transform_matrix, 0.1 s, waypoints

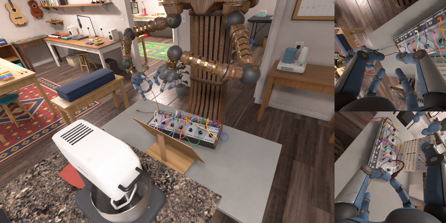R 554 -193 236, 19 79 -58, 97 -23 0, 3, tips 0 -11 163, 115 0 177, 0 12 163, -115 0 177. L 566 -19 337, -16 -48 -86, -38 84 -39, 52, tips 0 36 178, 35 0 179, 0 -36 179, -36 0 179. Base. Camera 1362 641 879, -62 -51 -59, -58 81 -9
right matrix: 0.139 0.973 0.187 0.554 0.565 -0.233 0.792 -0.193 0.814 -0.004 -0.581 0.236; gripper: 0.003; thumb: 0.000 -0.011 0.163; index: 0.115 0.000 0.177; middle: 0.000 0.012 0.163; ring: -0.115 0.000 0.177
left matrix: -0.912 -0.380 -0.156 0.566 -0.267 0.837 -0.478 -0.019 0.312 -0.394 -0.865 0.337; gripper: 0.052; thumb: 0.000 0.036 0.178; index: 0.035 0.000 0.179; middle: 0.000 -0.036 0.179; ring: -0.036 0.000 0.179
base: 0.000 0.000 0.000

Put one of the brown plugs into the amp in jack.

right matrix: 0.152 0.964 0.219 0.552 0.557 -0.267 0.786 -0.167 0.816 0.002 -0.578 0.206; gripper: 0.000; thumb: 0.000 0.012 0.140; index: 0.116 0.000 0.177; middle: 0.000 -0.023 0.124
left matrix: -0.855 -0.493 -0.163 0.576 -0.340 0.769 -0.541 -0.074 0.392 -0.407 -0.825 0.334; ring: -0.037 -0.001 0.179
base: 0.000 0.000 0.001
